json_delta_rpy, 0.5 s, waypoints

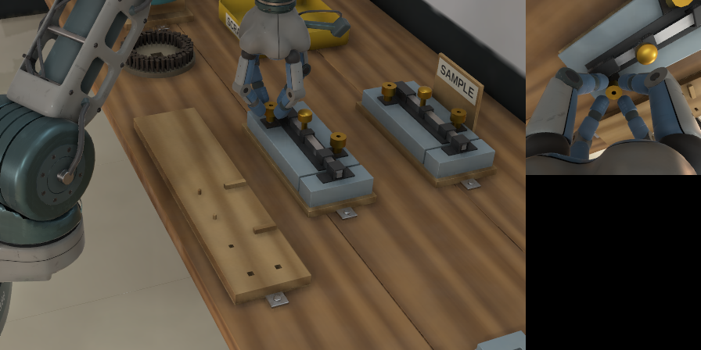R 559 321 61, 0 0 -100, -89 -46 0, 26, tips 0 -23 158, 22 0 157, 0 22 157, -22 0 157. Base. Camera 335 -836 730, 15 81 -57, 99 -16 3

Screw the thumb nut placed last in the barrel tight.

{"arm": {"position": {"x": 0.1, "y": -0.3, "z": -0.1}, "rotation": {"roll": 0.0, "pitch": -0.1, "yaw": -7.0}, "grip": 0.04, "thumb": {"thumb_x": 0.0, "thumb_y": 6.0, "thumb_z": 0.0}, "index": {"index_x": -5.0, "index_y": 0.0, "index_z": 0.0}, "middle": {"middle_x": 0.0, "middle_y": -5.0, "middle_z": 0.0}, "ring": {"ring_x": 5.0, "ring_y": 0.0, "ring_z": 0.0}}, "base": {"forward": 0.3, "left": 0.0, "turn_left": 0.0}}
